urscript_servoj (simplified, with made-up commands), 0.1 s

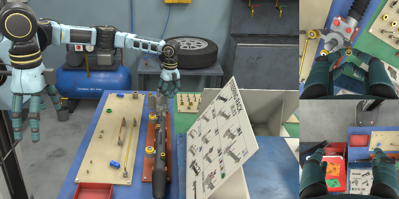R joints 30 120 -5 123 -52 97 116, 309 -361 411, 0 0 -100, 0 100 0, 112, tips 19 -66 131, 19 66 131, -19 66 131, -19 -66 131. L joints 77 32 -80 50 -101 86 46, 613 293 148, 0 0 -100, 88 47 0, 9, tips 19 12 131, 19 -14 131, -19 -6 128, -19 5 128. Torso joints 865. Base. Camera 594 -893 757, -5 88 -47, 100 6 0
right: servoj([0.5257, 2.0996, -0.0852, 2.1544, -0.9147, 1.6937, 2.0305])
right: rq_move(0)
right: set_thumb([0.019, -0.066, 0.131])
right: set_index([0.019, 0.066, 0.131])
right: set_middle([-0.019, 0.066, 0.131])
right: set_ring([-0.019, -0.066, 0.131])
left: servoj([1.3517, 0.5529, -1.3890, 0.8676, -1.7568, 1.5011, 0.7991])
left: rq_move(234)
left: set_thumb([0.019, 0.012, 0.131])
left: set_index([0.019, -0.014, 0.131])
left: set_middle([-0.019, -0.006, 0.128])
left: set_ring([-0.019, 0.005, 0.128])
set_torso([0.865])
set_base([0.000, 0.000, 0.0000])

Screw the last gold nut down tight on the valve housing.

right: servoj([0.5288, 2.0993, -0.0882, 2.1551, -0.9151, 1.6939, 2.0299])
left: servoj([1.3557, 0.5337, -1.3775, 0.8225, -1.7627, 1.5073, 1.0748])
left: rq_move(231)
left: set_thumb([0.019, 0.014, 0.131])
left: set_index([0.019, -0.016, 0.131])
left: set_middle([-0.019, -0.008, 0.128])
left: set_ring([-0.019, 0.007, 0.128])
